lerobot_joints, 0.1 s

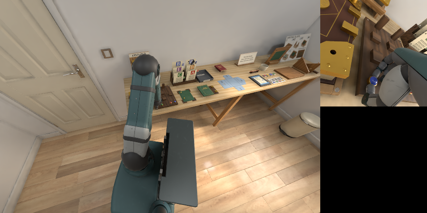R joints 92 39 124 -21 0, 56 -492 13, 0 0 -100, -4 -100 0, 8, tips 17 29 107, 18 61 108, 7 43 74. Torso joints 679. Base. Head -82 52. Camera -49 98 774, 9 -61 -79, -99 -14 0
{"j1.pos": 92.2, "j2.pos": 39.4, "j3.pos": 124.5, "j4.pos": -20.9, "j5.pos": 0.0, "grip.pos": 8, "thumb_x.pos": 17.1, "thumb_y.pos": 28.9, "thumb_z.pos": 106.7, "index_x.pos": 18.2, "index_y.pos": 60.7, "index_z.pos": 108.3, "middle_x.pos": 6.6, "middle_y.pos": 43.3, "middle_z.pos": 73.7, "t1.pos": 679.3, "forward.pos": 0.0, "left.pos": 0.0, "turn_left.pos": 0.0, "pan.pos": -81.9, "tilt.pos": 51.9}

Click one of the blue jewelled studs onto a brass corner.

{"j1.pos": 92.2, "j2.pos": 39.5, "j3.pos": 124.4, "j4.pos": -21.0, "j5.pos": 0.0, "grip.pos": 0, "thumb_x.pos": 18.1, "thumb_y.pos": 35.9, "thumb_z.pos": 102.7, "index_x.pos": 19.2, "index_y.pos": 54.7, "index_z.pos": 104.3, "middle_x.pos": 6.6, "middle_y.pos": 43.3, "middle_z.pos": 70.7, "t1.pos": 679.3, "forward.pos": 0.0, "left.pos": 0.0, "turn_left.pos": 0.0, "pan.pos": -81.8, "tilt.pos": 51.9}
